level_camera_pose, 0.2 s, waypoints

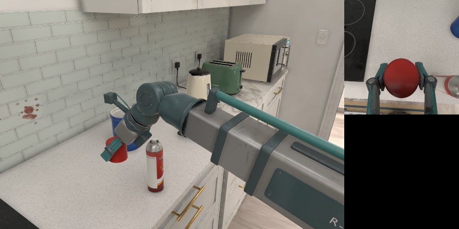R -157 374 578, -55 78 30, 48 0 88, 51. Base. Camera 595, 0 42 91, 100 0 0
R461593395445578530548500588051 B500500500

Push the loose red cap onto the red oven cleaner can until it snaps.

R462590394445578530547500588042
